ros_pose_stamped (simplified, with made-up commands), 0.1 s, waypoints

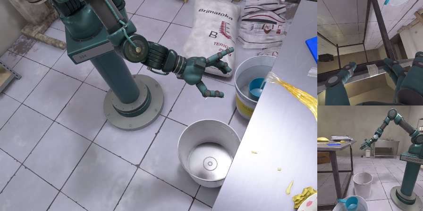R 589 453 851, 38 76 -53, -81 55 20, 70, tips 0 -46 145, 35 103 129, 12 42 146, -12 42 146, -35 103 129. Camera 1003 263 1548, -50 -5 -86, 26 94 -21
pose: {position: {x: 0.5886, y: 0.4528, z: 0.8509}, orientation: {x: -0.365, y: 0.795, z: 0.303, w: 0.379}}
gripper: {position: 0.0701}
thumb: {thumb_x: 0.0000, thumb_y: -0.0458, thumb_z: 0.1446}
index: {index_x: 0.0345, index_y: 0.1031, index_z: 0.1286}
middle: {middle_x: 0.0115, middle_y: 0.0425, middle_z: 0.1465}
ring: {ring_x: -0.0115, ring_y: 0.0425, ring_z: 0.1465}
little: {little_x: -0.0345, little_y: 0.1031, little_z: 0.1286}

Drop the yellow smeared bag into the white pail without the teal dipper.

pose: {position: {x: 0.6198, y: 0.4734, z: 0.8675}, orientation: {x: -0.416, y: 0.723, z: 0.345, w: 0.431}}
gripper: {position: 0.0698}
thumb: {thumb_x: 0.0000, thumb_y: -0.0457, thumb_z: 0.1445}
index: {index_x: 0.0345, index_y: 0.1024, index_z: 0.1289}
middle: {middle_x: 0.0115, middle_y: 0.0426, middle_z: 0.1465}
ring: {ring_x: -0.0115, ring_y: 0.0426, ring_z: 0.1465}
little: {little_x: -0.0345, little_y: 0.1024, little_z: 0.1289}
